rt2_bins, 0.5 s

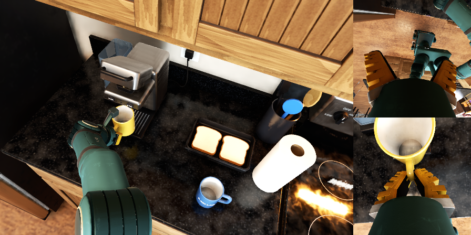R 641 168 105, 55 0 -83, 0 -100 0, 4. L 369 283 552, 0 0 -100, 0 -100 0, 87. Camera 310 -134 820, 56 14 -81, 36 -93 9

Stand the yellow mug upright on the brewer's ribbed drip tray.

0 165 129 119 127 133 128 255 128 128 128 128 128 128 1
